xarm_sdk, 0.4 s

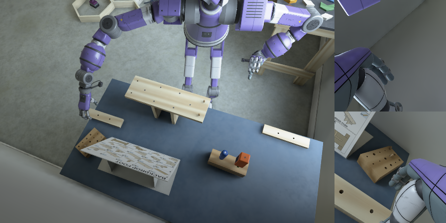R 494 -622 87, 1 0 -100, 98 -19 1, 76, tips 15 1 124, 21 92 125, 4 92 125, -12 93 122. L 282 231 234, 97 -25 -2, 2 15 -99, 45, tips 15 -17 124, 21 -76 125, 4 -77 125, -13 -76 122. Base. Camera 951 -44 1194, -40 -12 -91, -12 99 -8
right.set_servo_cartesian([493.8, -621.6, 86.9, 179.6, 0.0, 78.8])
right.set_gripper_position(677)
right.move_thumb(15.5, 0.9, 124.3)
right.move_index(20.6, 92.2, 125.0)
right.move_middle(4.2, 92.4, 125.1)
right.move_ring(-12.5, 93.0, 121.7)
left.set_servo_cartesian([281.9, 231.5, 234.1, -91.0, 8.9, -104.7])
left.set_gripper_position(395)
left.move_thumb(14.7, -17.0, 123.8)
left.move_index(20.8, -76.4, 125.5)
left.move_middle(4.0, -76.6, 125.3)
left.move_ring(-12.8, -76.5, 121.5)
base.move(0.0, 0.0, 0.0)

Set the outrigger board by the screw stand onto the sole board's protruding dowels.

right.set_servo_cartesian([484.6, -640.8, 51.7, 180.0, 0.3, 76.4])
right.set_gripper_position(680)
right.move_thumb(15.4, 0.9, 124.3)
right.move_middle(4.1, 92.8, 125.1)
right.move_ring(-12.5, 92.6, 121.8)
left.set_servo_cartesian([282.0, 231.4, 234.1, -91.0, 8.9, -104.7])
left.set_gripper_position(396)
left.move_thumb(14.8, -17.1, 123.8)
left.move_ring(-13.0, -76.6, 121.9)
base.move(-0.1, 0.0, 0.0)
